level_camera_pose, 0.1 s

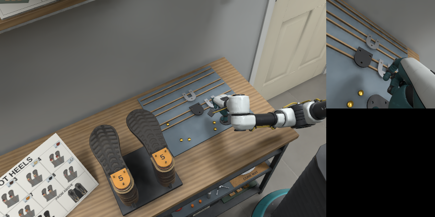R 166 1082 748, 0 100 0, -33 0 95, 34, tips 15 13 110, 15 81 111, 6 44 75, -10 40 66, -21 39 59. Base. Camera 1956, -6 81 59, 100 7 0
R541771437500600500467500595034t500500500i500500500m500500500r500500500l500500500 B500500500

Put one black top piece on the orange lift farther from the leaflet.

R551774442500600500469500595034
